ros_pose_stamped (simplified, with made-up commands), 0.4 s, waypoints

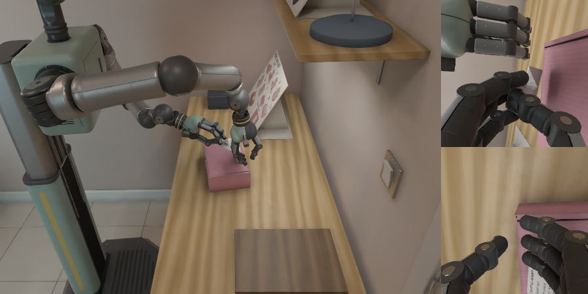R 616 -69 138, 14 -1 -99, -99 -6 -14, 14, tips 0 -17 145, 23 15 147, 0 15 146, -23 15 146. L 525 9 173, 88 -33 -33, -36 -2 -93, 0, tips 0 2 143, 23 5 144, 0 -9 149, -23 2 144. Base. Camera 471 -1100 903, 4 82 -57, 100 -7 -4
right_pose: {position: {x: 0.6156, y: -0.0685, z: 0.1379}, orientation: {x: -0.726, y: 0.684, z: -0.054, w: 0.045}}
right_gripper: {position: 0.0137}
right_thumb: {thumb_x: 0.0000, thumb_y: -0.0167, thumb_z: 0.1446}
right_index: {index_x: 0.0230, index_y: 0.0148, index_z: 0.1468}
right_middle: {middle_x: 0.0000, middle_y: 0.0147, middle_z: 0.1463}
right_ring: {ring_x: -0.0230, ring_y: 0.0147, ring_z: 0.1464}
left_pose: {position: {x: 0.5247, y: 0.0093, z: 0.1731}, orientation: {x: -0.513, y: 0.634, z: -0.499, w: 0.292}}
left_gripper: {position: 0.0000}
left_thumb: {thumb_x: 0.0000, thumb_y: 0.0023, thumb_z: 0.1432}
left_index: {index_x: 0.0230, index_y: 0.0051, index_z: 0.1436}
left_middle: {middle_x: 0.0000, middle_y: -0.0094, middle_z: 0.1490}
left_ring: {ring_x: -0.0230, ring_y: 0.0016, ring_z: 0.1438}
base: {forward: 0.0000, left: 0.0000, turn_left: 0.000}

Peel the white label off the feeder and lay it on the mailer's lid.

right_pose: {position: {x: 0.6156, y: -0.0694, z: 0.1378}, orientation: {x: -0.725, y: 0.685, z: -0.054, w: 0.045}}
right_gripper: {position: 0.0142}
right_thumb: {thumb_x: 0.0000, thumb_y: -0.0168, thumb_z: 0.1444}
right_index: {index_x: 0.0230, index_y: 0.0148, index_z: 0.1467}
right_middle: {middle_x: 0.0000, middle_y: 0.0151, middle_z: 0.1465}
right_ring: {ring_x: -0.0230, ring_y: 0.0150, ring_z: 0.1466}
left_pose: {position: {x: 0.5252, y: 0.0075, z: 0.1732}, orientation: {x: -0.547, y: 0.606, z: -0.459, w: 0.350}}
left_thumb: {thumb_x: 0.0000, thumb_y: -0.0052, thumb_z: 0.1394}
left_index: {index_x: 0.0230, index_y: 0.0053, index_z: 0.1436}
left_middle: {middle_x: 0.0000, middle_y: 0.0060, middle_z: 0.1420}
left_ring: {ring_x: -0.0230, ring_y: 0.0011, ring_z: 0.1436}
